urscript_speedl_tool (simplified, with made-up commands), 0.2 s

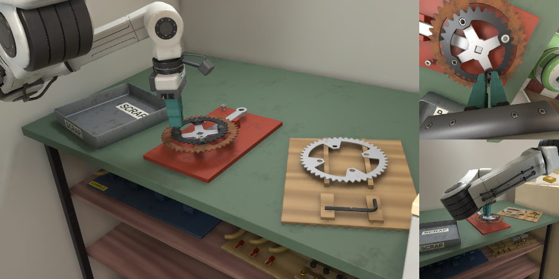R -118 483 980, 0 100 0, -14 0 -99, 11. Base. Camera 575, -4 48 87, 100 9 0

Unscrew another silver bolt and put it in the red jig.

speedl(in_tool([0.018, -0.052, -0.027, 0.00, -0.01, 0.64]), a=5)
rq_move(255)
set_base([0.000, 0.000, 0.00])
